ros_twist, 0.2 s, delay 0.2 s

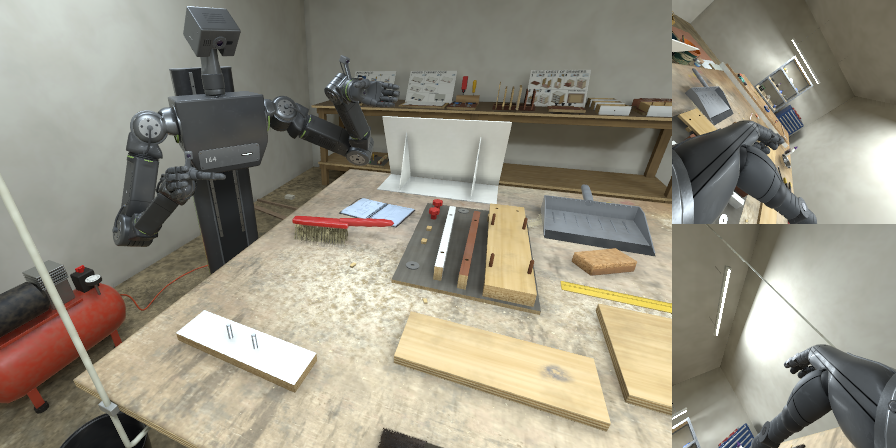R 523 -147 260, 77 62 16, 53 -75 39, 81, tips 13 -10 103, 18 89 104, 3 90 105, -11 90 102, -24 88 86. L 497 304 394, 84 -53 10, -54 -83 13, 81, tips 13 10 103, 18 -89 104, 3 -89 105, -11 -90 102, -24 -88 86. Base. Camera 1243 -251 476, -78 44 -45, 51 86 -3

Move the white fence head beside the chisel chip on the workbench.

right_twist: {linear: {x: -0.001, y: -0.004, z: -0.003}, angular: {x: 0.00, y: 0.00, z: 0.00}}
right_gripper: {position: 0.081}
right_thumb: {thumb_x: 0.000, thumb_y: 0.000, thumb_z: 0.000}
right_index: {index_x: 0.000, index_y: 0.000, index_z: 0.000}
right_middle: {middle_x: 0.000, middle_y: 0.000, middle_z: 0.000}
right_ring: {ring_x: 0.000, ring_y: 0.000, ring_z: 0.000}
right_little: {little_x: 0.000, little_y: 0.000, little_z: 0.000}
left_twist: {linear: {x: 0.000, y: -0.004, z: 0.001}, angular: {x: 0.00, y: 0.00, z: 0.00}}
left_gripper: {position: 0.081}
left_thumb: {thumb_x: 0.000, thumb_y: 0.000, thumb_z: 0.000}
left_index: {index_x: 0.000, index_y: 0.000, index_z: 0.000}
left_middle: {middle_x: 0.000, middle_y: 0.000, middle_z: 0.000}
left_ring: {ring_x: 0.000, ring_y: 0.000, ring_z: 0.000}
left_little: {little_x: 0.000, little_y: 0.000, little_z: 0.000}
cmd_vel: {linear: {x: 0.145, y: -0.177}, angular: {z: -0.13}}
